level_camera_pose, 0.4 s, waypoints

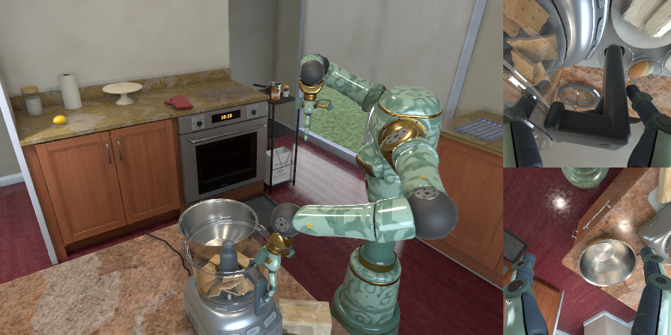R 166 398 982, 0 100 0, -21 0 -98, 83, tips 0 -50 96, 0 49 97. L 17 584 563, -34 94 -9, 52 11 -85, 62, tips 0 38 97, 0 -35 97. Camera 832, 0 47 88, 100 -1 0
R542600495500600500479500402083t500500500i500500500 L504646391466594491552511415062t500500500i500500500

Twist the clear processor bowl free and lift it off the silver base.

R545600499500600500479500402083 L504647391466594491552510415037t500486500i500521498
